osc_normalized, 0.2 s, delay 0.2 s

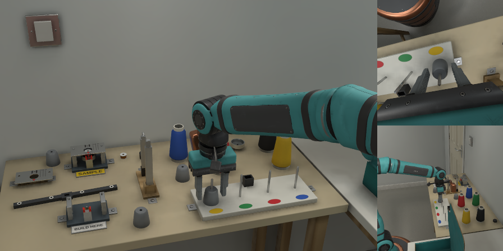R 565 18 44, -1 0 -100, 31 95 -1, 54. Camera -184 581 734, 74 -48 -47, -54 -84 1

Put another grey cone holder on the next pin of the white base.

[0.022, 0.107, 0.261, 0.000, -0.001, 0.166, 0.01]
